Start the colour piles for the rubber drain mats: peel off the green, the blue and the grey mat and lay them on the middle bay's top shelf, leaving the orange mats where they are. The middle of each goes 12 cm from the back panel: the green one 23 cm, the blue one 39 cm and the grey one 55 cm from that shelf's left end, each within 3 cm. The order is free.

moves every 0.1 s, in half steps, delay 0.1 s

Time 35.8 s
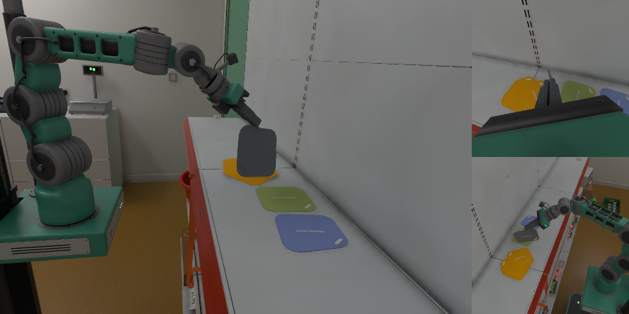C519 R519544447570560539557487419002e382498431

R537500382505528496500
R538500379505528496500
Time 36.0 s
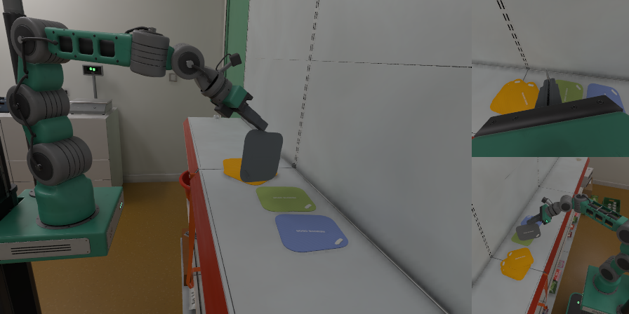C519 R522544435574559533548488413002e384498431

R538500379506530498500
R538498379506530498500
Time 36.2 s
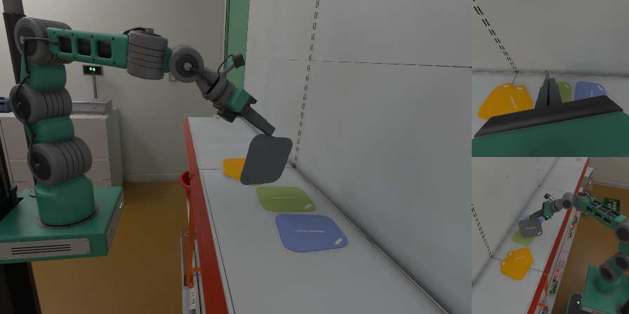C519 R526544423577557528540489409002e387498430

R536498380506530498500
R536498378505530496500
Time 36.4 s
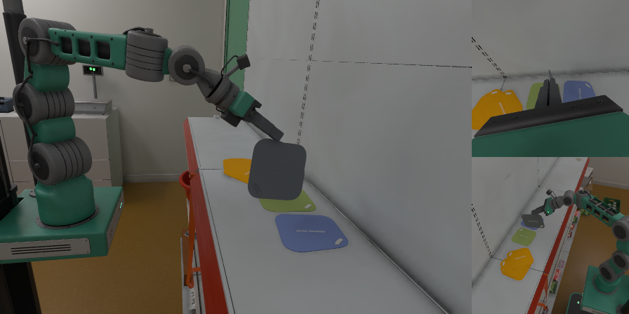C519 R530544412580557521531491405002e390498428

R536500378505530496500
R536498380505528496500
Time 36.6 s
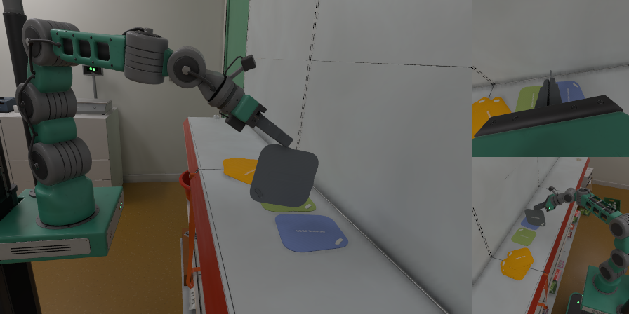C519 R533544399582556514521493403002e393499425

R536498380506528498500
R536498380506530498500
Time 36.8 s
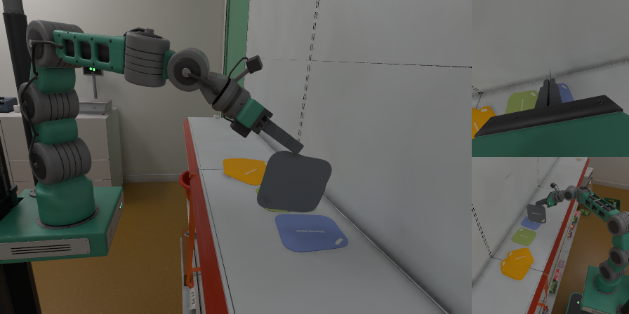C519 R537544385584554506510495401002e399500421

R536500378506530498500
R534500379505528496500
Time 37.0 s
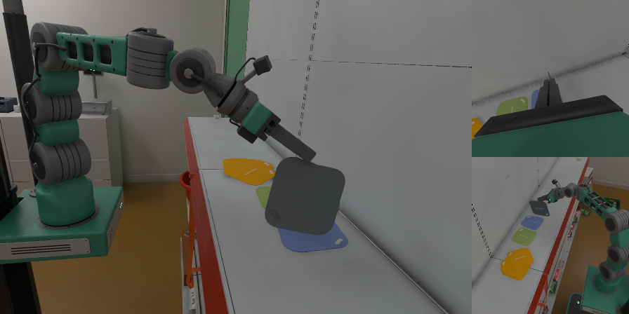C519 R540544376584554500502497400002e402501419

R532500379503524497500
R530498380503520497500
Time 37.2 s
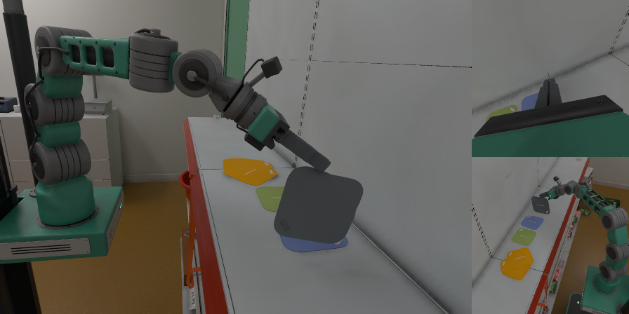C519 R544544360584554492492499400002e408504412

R528498381501514497500
R526498380
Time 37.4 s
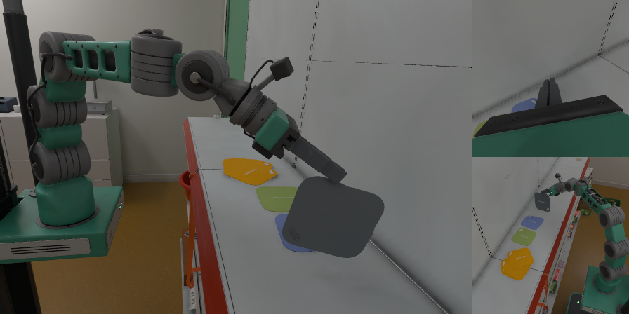C519 R546543352584553489488500401002e411506410

R523502385
R520506405
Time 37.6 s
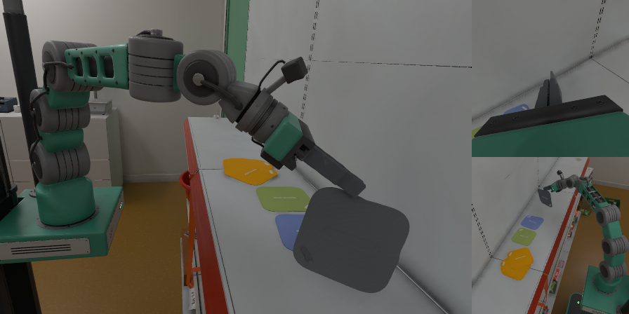C519 R548543340584553488486500401002e416510403

R519512435
R517522489
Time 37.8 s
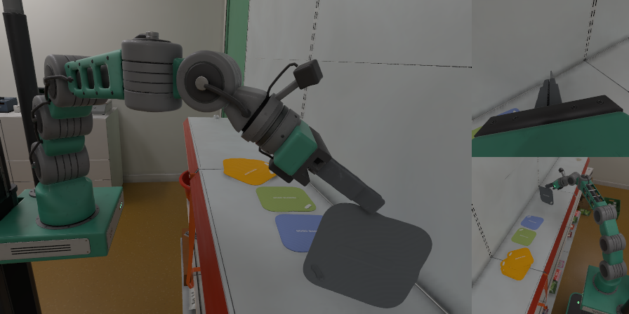C519 R550544331584553488486500401002e421516395

R514534538
R513542570500502500500
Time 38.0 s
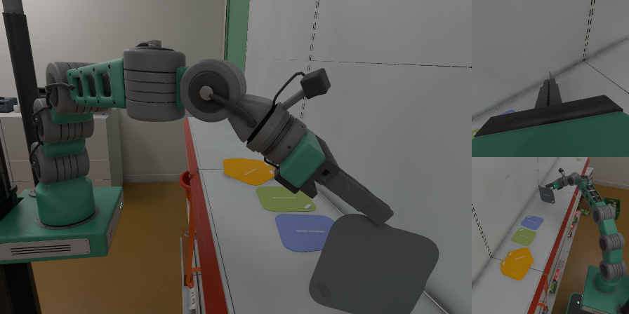C519 R552547331584553488486500401002e423519392

R512548583500502500500
R512552585
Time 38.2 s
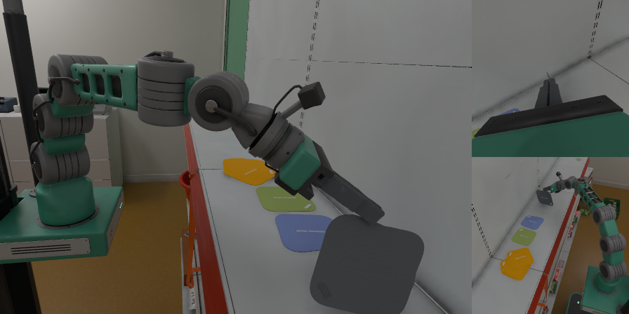C519 R553551338584553488485500401002e422516397

R510554586
R510558579
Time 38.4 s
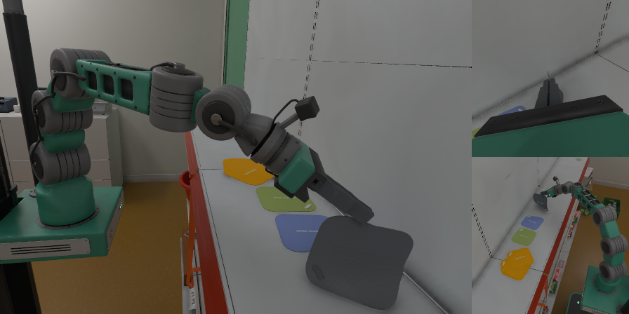C519 R555558348584553487485500401002e419512404

R509566571
R510574560
